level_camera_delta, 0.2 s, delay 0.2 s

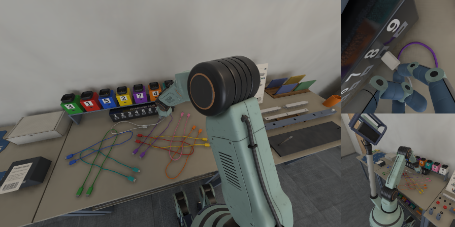R -45 595 525, -6 89 44, 39 43 -81, 13, tips 0 28 102, 6 4 143, -6 4 144. Base. Camera 644, 0 75 66, 100 0 0

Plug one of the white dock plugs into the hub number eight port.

R496498514501500500489t500500500i488492491m511496494 B500500500
